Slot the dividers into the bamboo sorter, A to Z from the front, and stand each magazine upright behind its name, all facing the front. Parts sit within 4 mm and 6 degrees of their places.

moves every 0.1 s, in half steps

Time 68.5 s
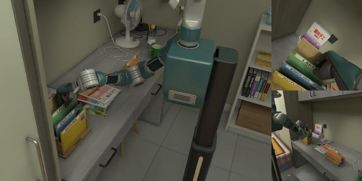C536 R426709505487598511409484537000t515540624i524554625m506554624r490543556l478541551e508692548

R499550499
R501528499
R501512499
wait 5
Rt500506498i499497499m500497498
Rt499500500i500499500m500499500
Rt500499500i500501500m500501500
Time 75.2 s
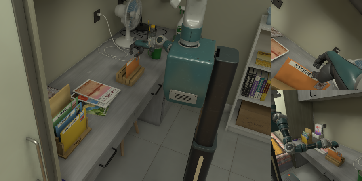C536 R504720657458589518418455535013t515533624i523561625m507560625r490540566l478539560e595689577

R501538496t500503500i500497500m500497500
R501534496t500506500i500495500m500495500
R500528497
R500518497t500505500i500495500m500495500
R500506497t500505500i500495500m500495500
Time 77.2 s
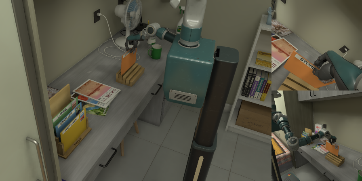C536 R497707645484598508410482540000t515539624i524554625m506554625r490541557l478541552e596675589

R444460395503500508500
R441468386504500510500
R438472383503500508500
R438470383503500508500
R436470385
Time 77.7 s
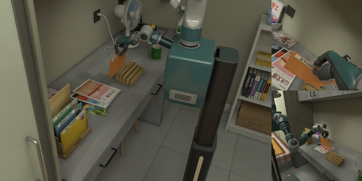C536 R482699617477597511412474539000t515540624i524554625m506554625r490541557l478541552e594681586

R436468385501498504500
R436466385
R436464385500500500500e417522508
R438460386497500497500e398522507
R438458386497500494500e383520503
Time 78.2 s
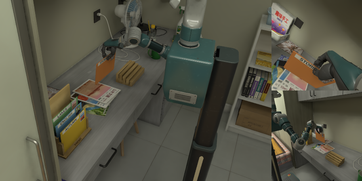C536 R466690589477597511412474539000t515540624i524554625m506554625r490541557l478541552e575686588

R438458386497500494500e370518493
R438456386496498493500e360516480
R438458386496498493500
R439460385496500493500
R438466383497500494500
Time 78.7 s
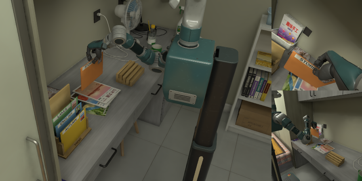C536 R450680561482598509411480540000t515540624i524554625m506554625r490541557l478541552e539690582

R439470382497498494500
R441478380499498496500
R442484382499500496500
R442490382499500499500
R443492380e423480422
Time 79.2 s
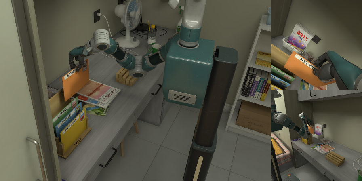C536 R435676531486599508410484540000t515540624i524554625m506554625r490541557l478541552e511687563

R446496383e430462446
R451496393e435444470
R458498411e443440484
R468498430e456450482
R478500448e469462486
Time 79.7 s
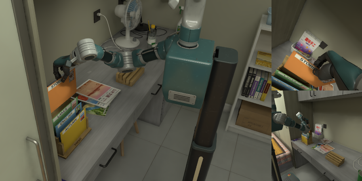C536 R424676509485599508410483540000t515540624i524554625m506554625r490541557l478541552e496675554

R487498465e480472492
R493498482e489484497
R499498493e496492499
hold
hold
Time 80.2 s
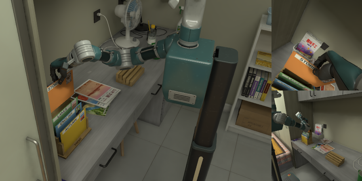C536 R422676506485599508410483540000t515540624i524554625m506554625r490541557l478541552e493671553

hold
hold
hold
hold
hold
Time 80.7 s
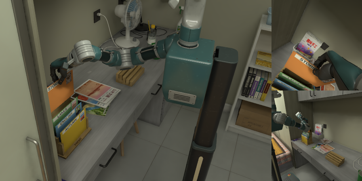C536 R422676506485599508410483540000t515540624i524554625m506554625r490541557l478541552e493671553

hold
R503500497
hold
hold
R503498497501500499500
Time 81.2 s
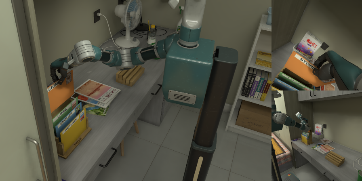C536 R422676506485599508410483540000t515540624i524554625m506554625r490541557l478541552e493671553

hold
hold
R501514499e502496513
R499528501500498500500e506494523
R497538503e509500523
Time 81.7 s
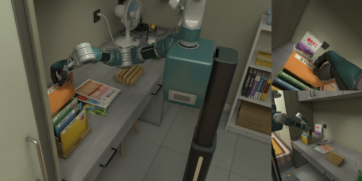C536 R422679506486599508410484540000t515540624i524554625m506554625r490541557l478541552e494671555

R497536503500498500500
R499538501500498500500
R500534500
R501520499500498500500
R501506499
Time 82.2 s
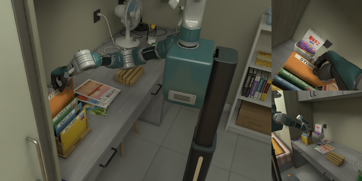C536 R422687507486599508409484538000t515540624i524554625m506554625r490541557l478541552e496674557

hold
hold
hold
hold
hold
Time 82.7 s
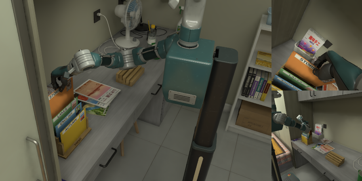C536 R421687507486599508409484538000t515540624i524554625m506554625r490541557l478541552e496674557

R500500497
R497500497
hold
R499498499
R499498499
